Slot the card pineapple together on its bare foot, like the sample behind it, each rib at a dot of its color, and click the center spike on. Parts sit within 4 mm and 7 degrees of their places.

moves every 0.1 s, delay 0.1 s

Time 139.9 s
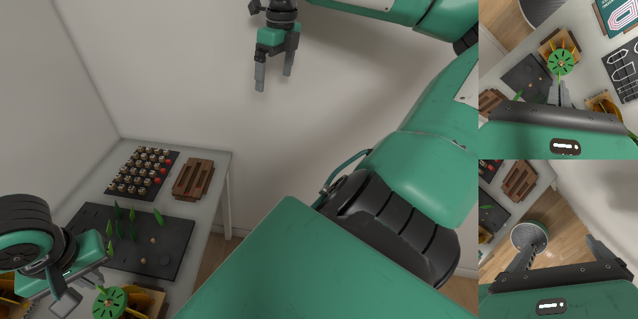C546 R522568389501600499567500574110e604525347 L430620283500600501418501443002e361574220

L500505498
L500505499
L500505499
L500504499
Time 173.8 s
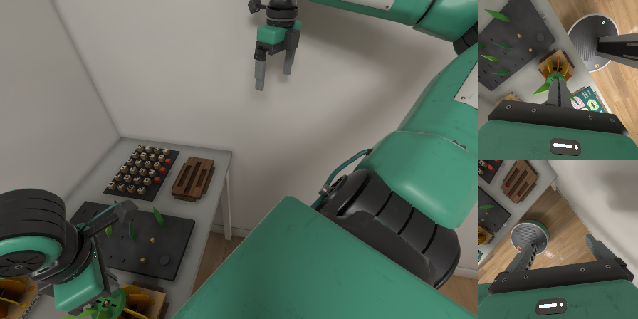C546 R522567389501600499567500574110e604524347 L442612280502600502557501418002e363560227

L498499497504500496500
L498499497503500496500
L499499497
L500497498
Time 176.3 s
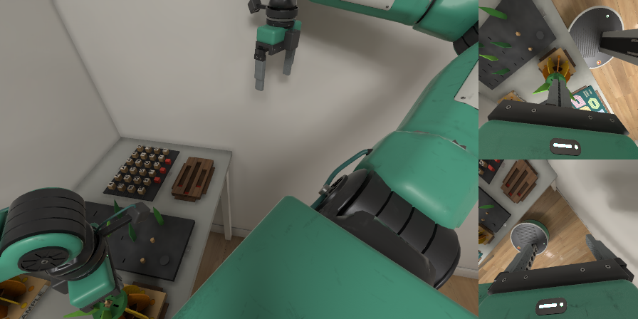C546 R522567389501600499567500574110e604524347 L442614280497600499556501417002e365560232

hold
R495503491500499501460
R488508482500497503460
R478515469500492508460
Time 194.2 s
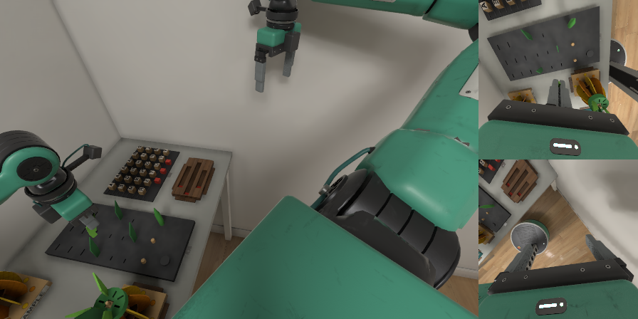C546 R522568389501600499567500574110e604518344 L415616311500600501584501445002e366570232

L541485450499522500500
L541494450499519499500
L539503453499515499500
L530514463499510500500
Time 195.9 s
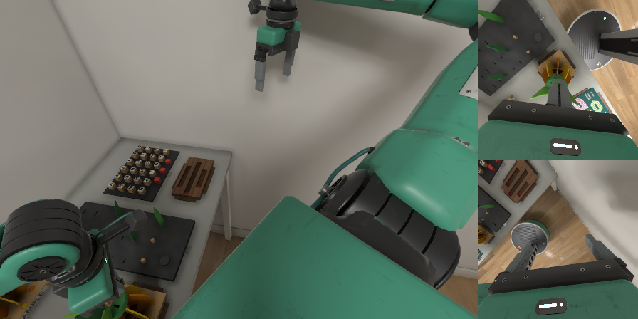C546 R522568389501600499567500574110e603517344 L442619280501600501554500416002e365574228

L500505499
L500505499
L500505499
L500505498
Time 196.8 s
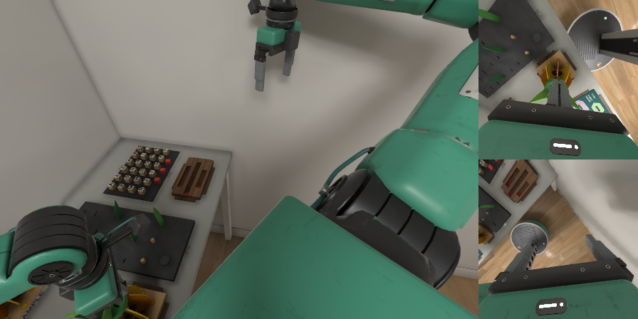C546 R522568389501600499567500574110e603517344 L442622280501600501554500416002e365576228

L500499499500500500507
hold
hold
hold
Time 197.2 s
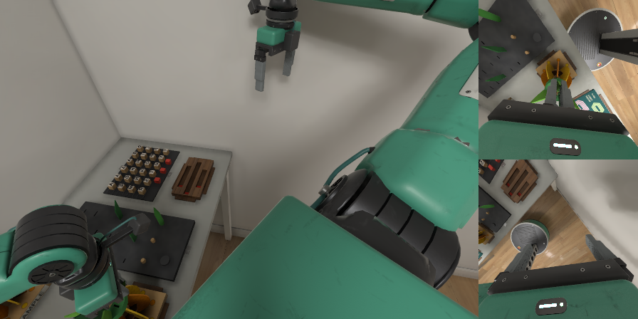C546 R522568389501600499567500574110e603517344 L442622280501600501554500416008e365576228

hold
L500491498
L500481498
L500471500
L498467503500499500500
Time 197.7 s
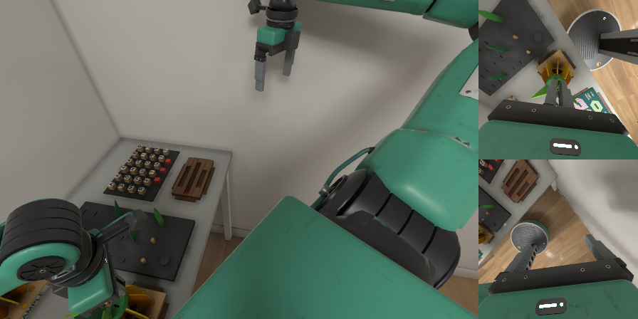C546 R522568389501600499567500574110e604517344 L442618280501600501554500416008e365574229

L493473514500495500500
L488486526500490500500
L482503537500483500500
L478518545500476500505
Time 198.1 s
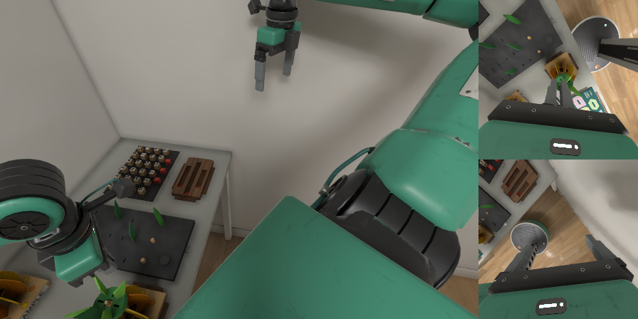C546 R522568389501600499567500574110e603517344 L438608289501600501563500422008e365568231

L478528546500472500500
L479533545501470501500e510514514
L480536543501471501500e511516514
L480537540501473500500e512518514
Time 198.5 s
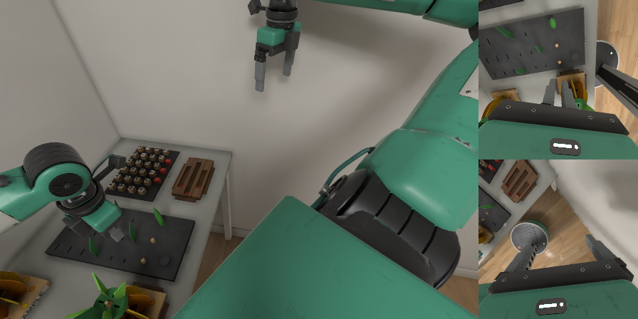C546 R522568389501600499567500574110e604518343 L430619307501600500586499450013e369573236

L483538535501478500500
L486534529501485501500
L491526519501492501500
L496517509
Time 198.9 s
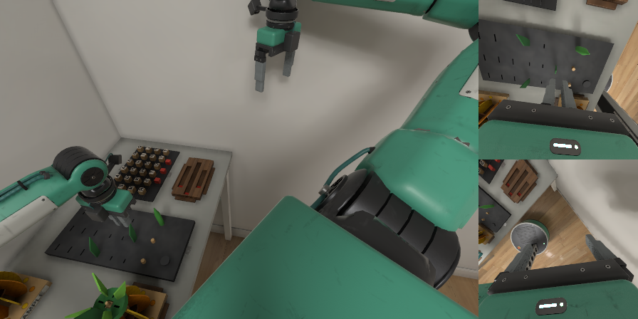C546 R522568388501600499567500574110e604518343 L422636324500600500598500482013e374580242

L498508502
hold
hold
hold
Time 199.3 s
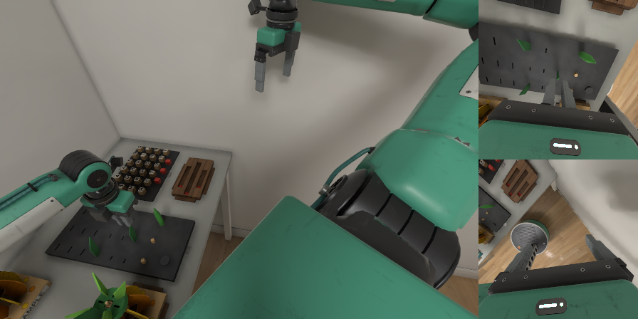C546 R522568388501600499567500574110e604518343 L421639325500600501598500482013e375583243

L500507499
L500515499
L500520499
L500519499
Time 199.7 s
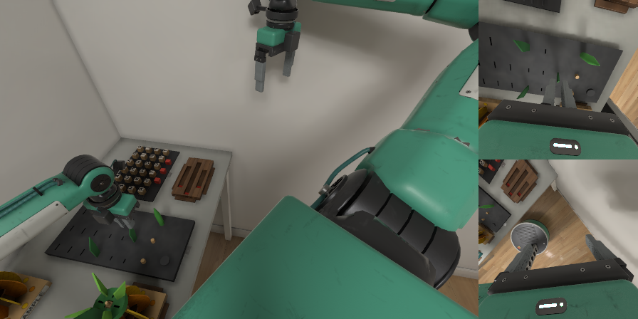C546 R522568388501600499567500574110e604518343 L421644325500600501598500482013e376585243

L500513498
L501507498
hold
L500500499
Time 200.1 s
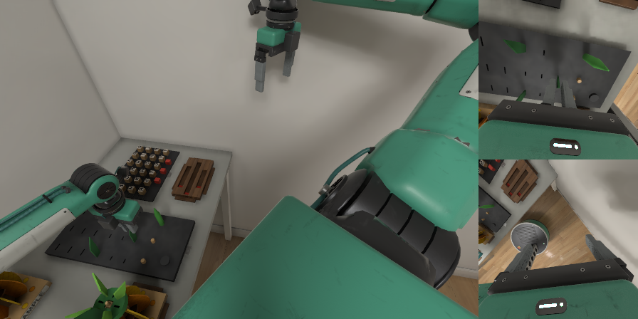C546 R522568388501600499567500574110e604518343 L421649325500600501598500482013e377588243

L500499499500500500487
hold
hold
hold
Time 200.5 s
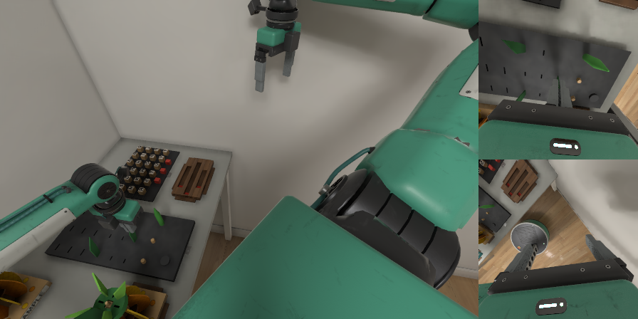C546 R522568388501600499567500574110e604518343 L421649326500600501598500482002e377588243

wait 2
L500490499
L500480498
L501466495e495481501
L503454491
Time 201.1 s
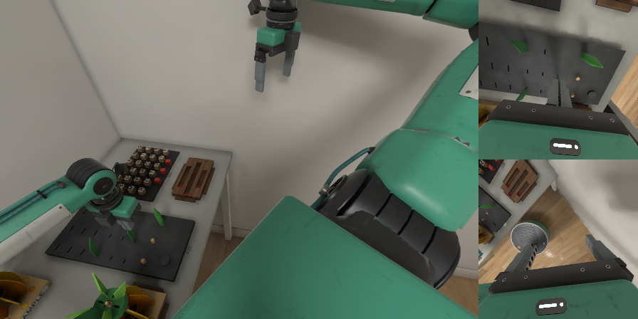C546 R522568388501600499567500574110e604518343 L421644325500600501598500482002e376586243

L506447483
L509446474500501500500
L512449465
L514454458499501500500e487479485
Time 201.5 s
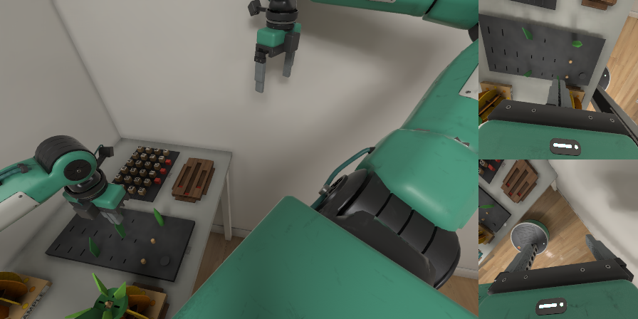C546 R522569388501600499567500574110e604518343 L424621317500600502598501481002e372576240

L517461452499501499500e488481484
L518468449499501499500
L518479447499501500500e489481482
L518489449500501500500e489478480
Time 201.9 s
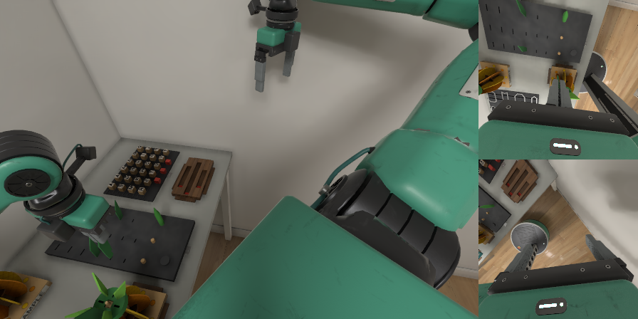C546 R522568389501600499567500574110e604518344 L431605297500600502598500480002e366568233

L514504461e493492485
L509516476e497506492
L504518489
L501510497
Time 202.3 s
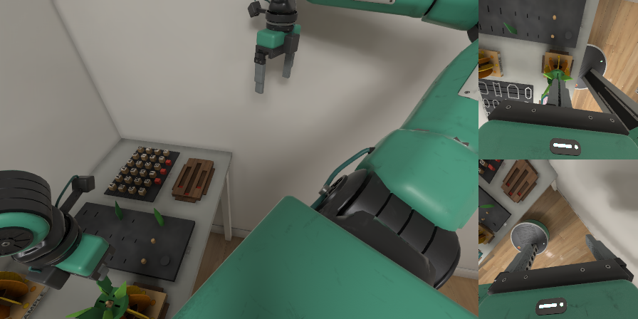C546 R522569389501600499567500574110e603518344 L436608284500600502598501479002e363565227

L500505499
hold
hold
hold
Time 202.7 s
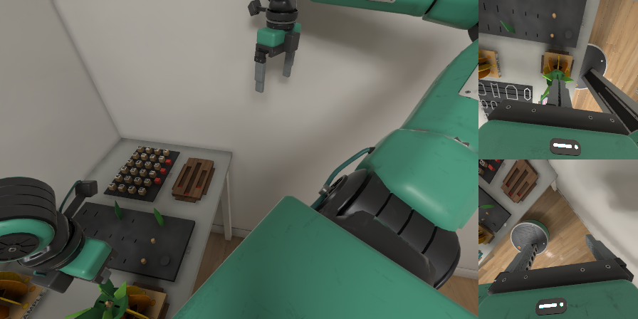C546 R522569389501600499567500574110e604518344 L437611283500600501598500479002e363566226

hold
L500501498
L500502498
L500503498
L500504498
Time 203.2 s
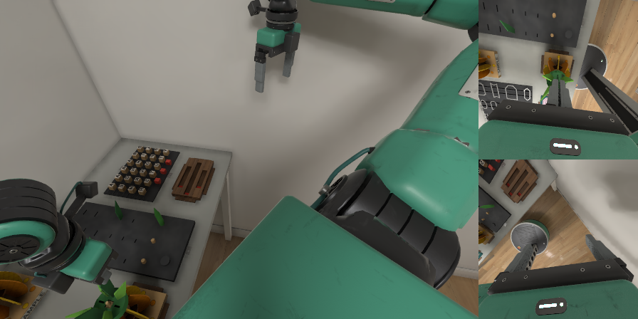C546 R522569389501600499567500574110e604518344 L436612283500600502598500479002e363566226

L501505498
L501506498
L500506498
L500505498
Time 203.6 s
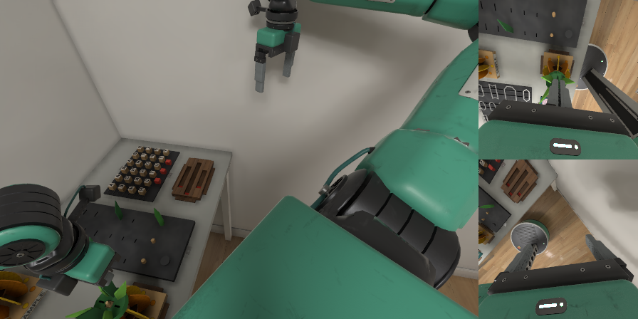C546 R522569389501600499567500574110e604518344 L437614283500600502598500479002e363568226

L500505498
L500504498
hold
hold
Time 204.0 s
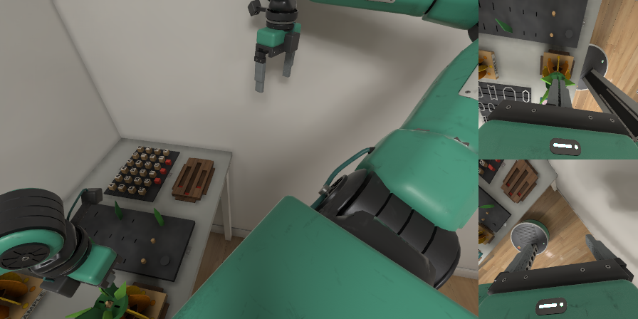C546 R522569389501600499567500574110e604518344 L437616283500600502598500479002e363569226

L500500499500500500509
L500499499500500500510
L500499498500500500507
hold
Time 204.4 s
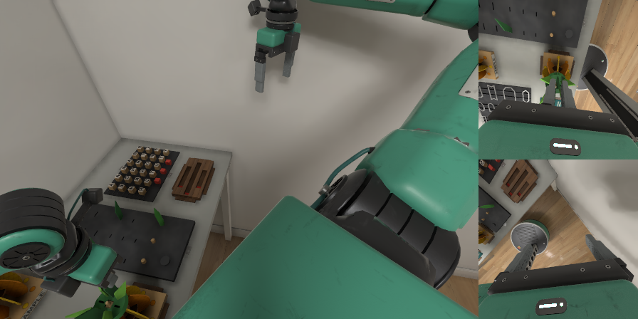C546 R522569389501600499567500574110e604518344 L437616283500600502598500479011e363569226

hold
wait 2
L500491499
L500481499
L498474500
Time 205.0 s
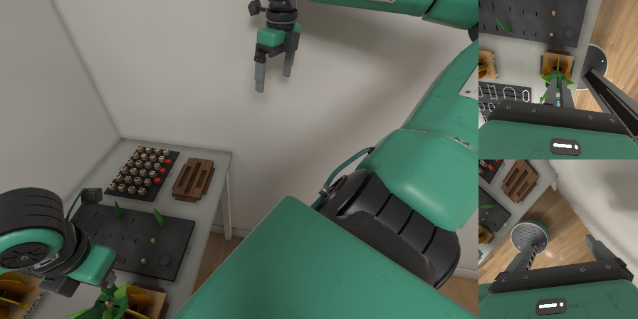C546 R522569389501600499567500574110e604518344 L437614283500600502598500479008e363568226

L495474503
L483485512
L471499523
L463513529
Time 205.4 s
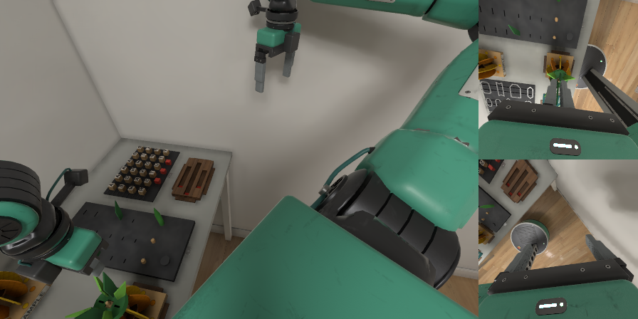C546 R522569389501600499567500574110e603518344 L433605285500600502598500479008e362563225

L460523532500499500505
L460530531
L461533531500499501500e501513501
L464536529500498501500e503512505
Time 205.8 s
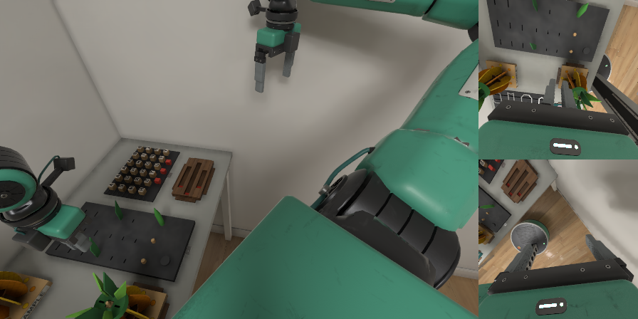C546 R522569389501600499567500574110e604518344 L416614299501600501598500480013e362568223

L466539528
L471539523
L477537517
L487529510
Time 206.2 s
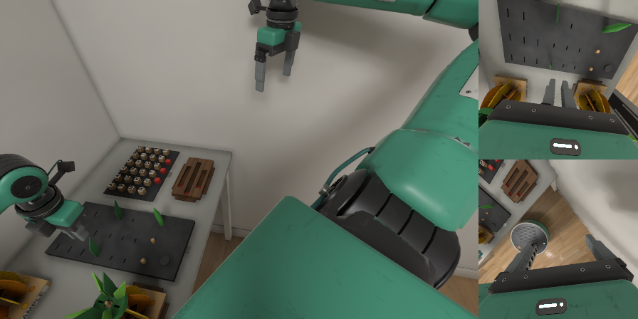C546 R522568389501600499567500574110e604518343 L401630311500600500598500482013e364574226

L495519503
L499508500
L500501499
hold
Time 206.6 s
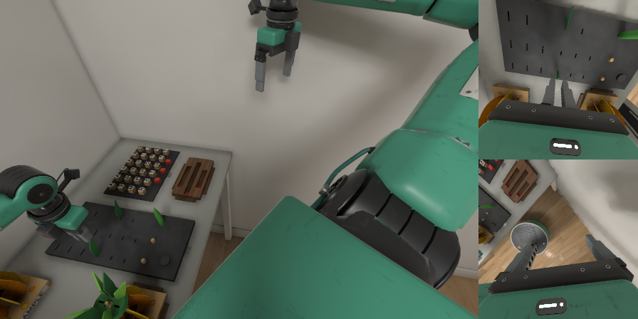C546 R522568389501600499567500574110e604518343 L398639314500600500598500482013e365579227

hold
L500507499500499500500
L500515499
L500519498
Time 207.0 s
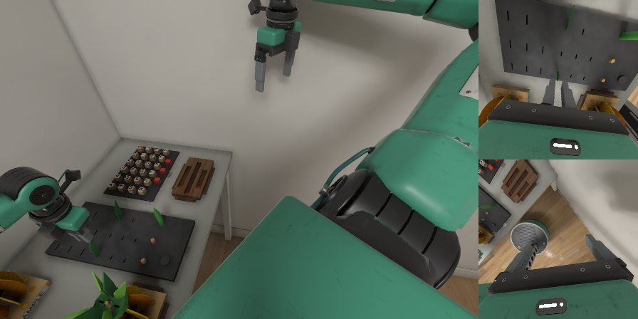C546 R522568389501600499567500574110e604518344 L397641315500600500598500483013e365579227

L500519498
L500514498
L500508499
hold
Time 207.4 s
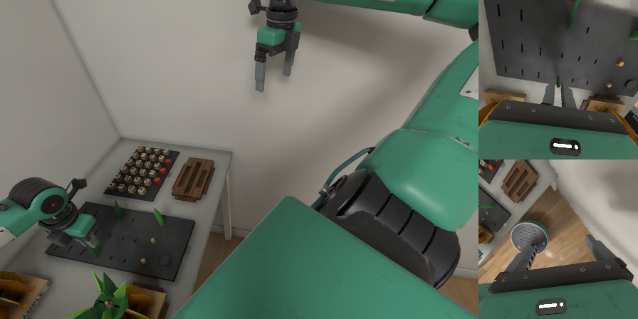C546 R522568389501600499567500574110e604518344 L397648314500600500599500483013e366584227

hold
L501499499501500500487
hold
L500499498
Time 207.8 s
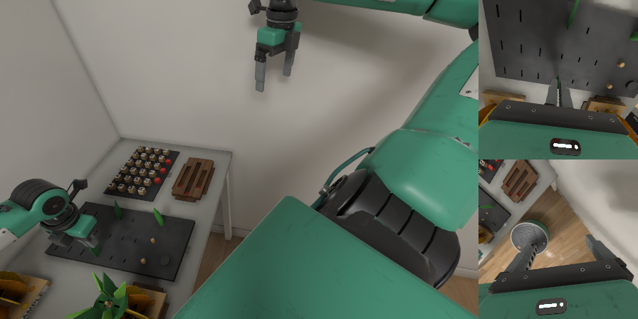C546 R522568389501600499567500574110e604518343 L397649315500600501598500483002e366584227

hold
hold
hold
L500490499e499492502
L501479498
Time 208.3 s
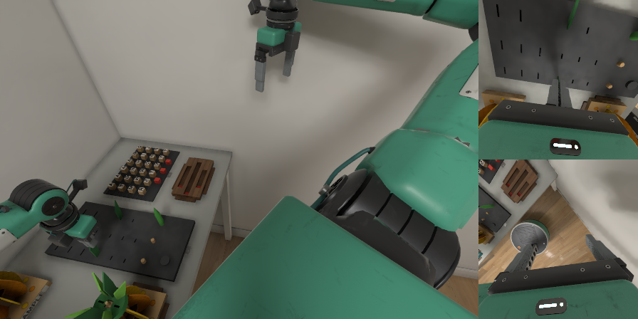C546 R522568389501600499567500574110e604518343 L397649314500600501598500483002e366584226

L504466495500503500500
L509455491500507500500
L515449484500516500500
L522447478499525499500e494471496
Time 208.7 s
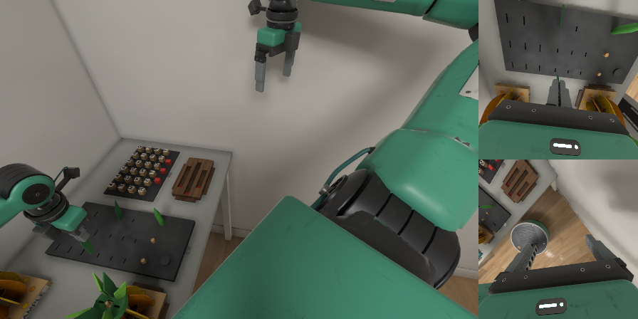C546 R522568389501600499567500574110e604518343 L400633312500600501597501475002e364577226

L527448474499532499500
L530450472500537500500
L532453470500541500500
L534456468500542499500
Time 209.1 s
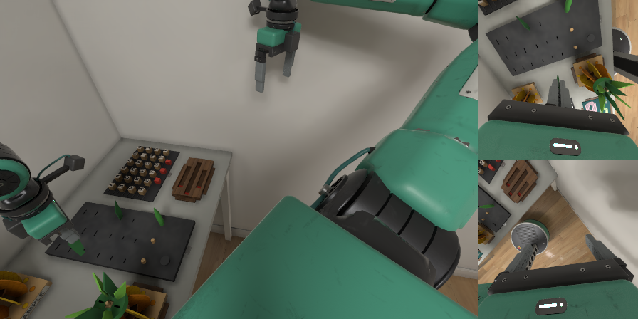C546 R522568389501600499567500574110e604518344 L412611301500600501572501431002e362565223

L537460465499542499500
L539465463499541500500
L541476462500537500500e503485506
L541489462499533499500
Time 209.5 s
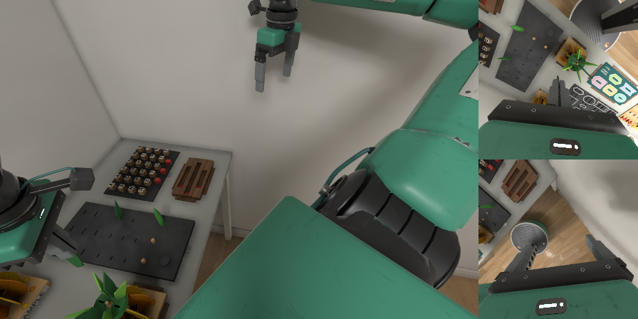C546 R522568389501600499567500574110e604518344 L428595286500600501519501402002e362557223

L534510467499528499500
L525529476500522499500
L515537486500513499500
L506533493
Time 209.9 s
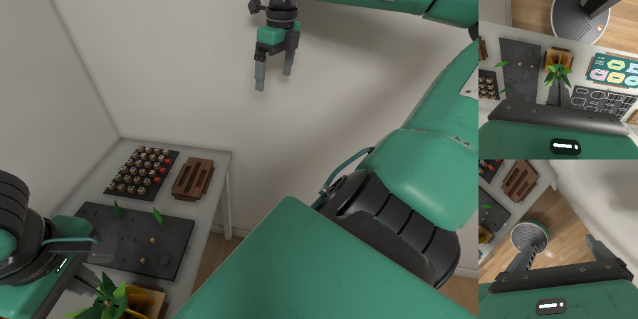C546 R522568389501600499567500574110e603517344 L441601275500600500481500402002e363558226

L502522497500501500500
L501512498
L501505498
hold
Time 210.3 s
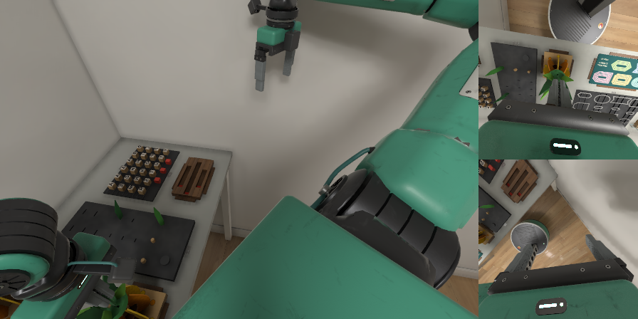C546 R522568389501600499567500574110e604518344 L442610274500600500479500402002e363565226

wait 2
L499500499
L499502499
L500504499
L500505499
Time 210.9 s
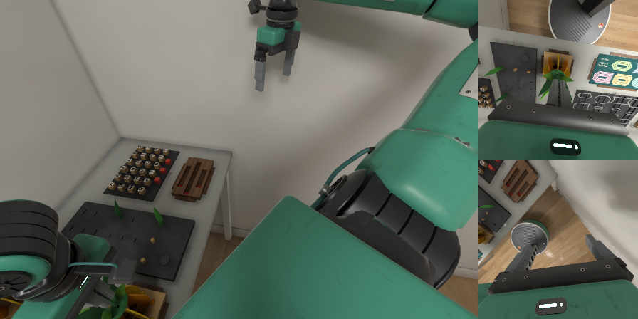C546 R522568389501600499567500574110e603518344 L442611274500600500479500402002e363566226

L500505499
L500505498
L500506498
L500507499
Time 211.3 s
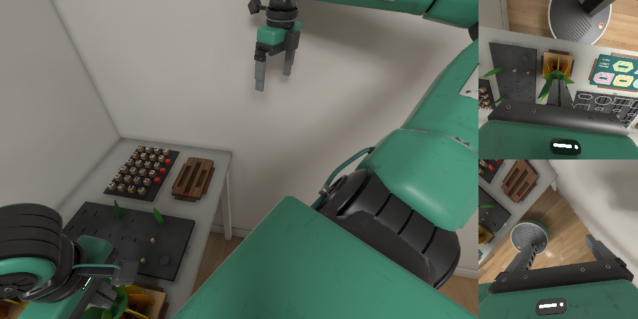C546 R522568389501600499567500574110e603518344 L442613274501600500479500402002e363567226

L500506499
hold
hold
hold
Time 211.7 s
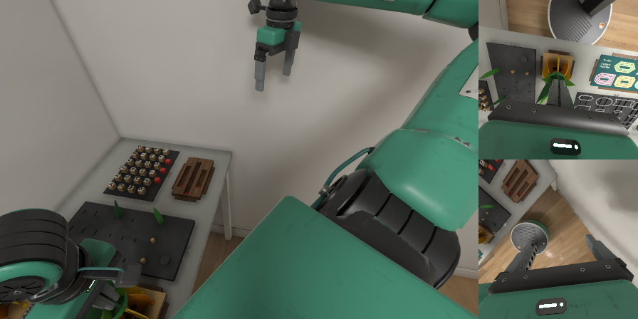C546 R522568389501600499567500574110e603518344 L442615274501600500479500402002e363569226

L500500499500500500509
L500499499500500500510
L500499499500500500507
L500499498
hold
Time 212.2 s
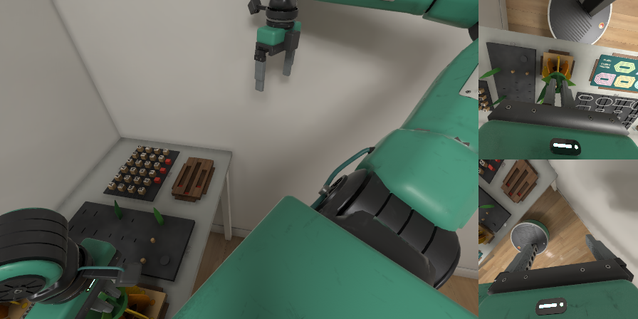C546 R522568389501600499567500574110e603517344 L442615274501600500479500402008e363569226

hold
hold
L500491499
L500480499
